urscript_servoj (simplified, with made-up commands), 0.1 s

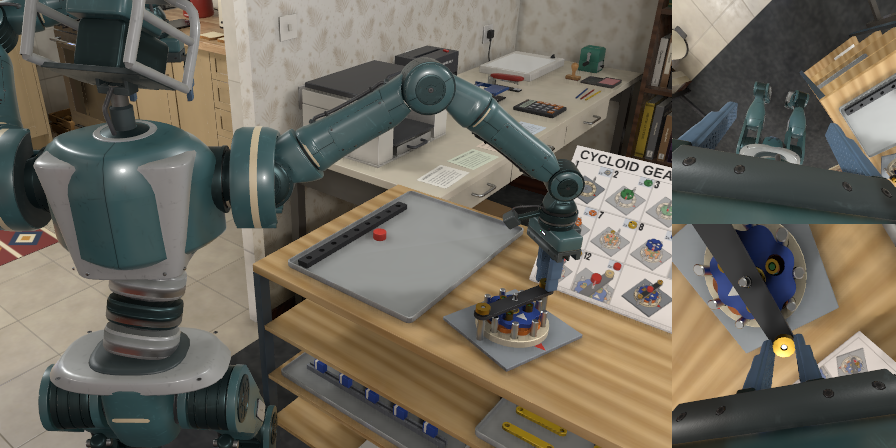R joints -13 124 -84 72 9 52 162, 76 -746 88, -1 0 -100, 96 26 -1, 25. L joints 137 19 -96 93 -45 97 -106, 351 27 372, 0 0 -100, 0 -100 0, 110. Torso joints 357. Base. Camera -987 -373 780, 88 2 -47, 2 -100 -1
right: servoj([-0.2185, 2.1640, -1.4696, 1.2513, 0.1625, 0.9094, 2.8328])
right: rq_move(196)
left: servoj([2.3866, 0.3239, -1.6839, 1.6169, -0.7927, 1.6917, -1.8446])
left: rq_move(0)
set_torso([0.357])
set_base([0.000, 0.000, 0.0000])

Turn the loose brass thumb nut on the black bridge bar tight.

right: servoj([-0.2167, 2.1641, -1.4721, 1.2496, 0.1617, 0.9118, 2.8309])
right: rq_move(173)
set_base([0.000, 0.000, -0.0004])
